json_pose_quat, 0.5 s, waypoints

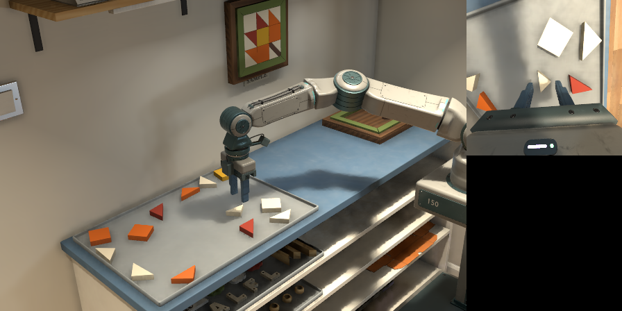R 560 -455 71, 0 0 -100, 17 99 0, 45. Base. Camera 1547 628 918, -60 -67 -44, -73 68 -5
{"arm": {"position": [0.560, -0.455, 0.071], "rotation": [0.001, -0.087, -0.996, -0.001], "gripper": 0.045}, "base": [0.000, 0.000, 0.000]}

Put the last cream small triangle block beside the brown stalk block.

{"arm": {"position": [0.559, -0.456, 0.072], "rotation": [0.000, -0.087, -0.996, -0.001]}, "base": [0.016, 0.000, -0.002]}
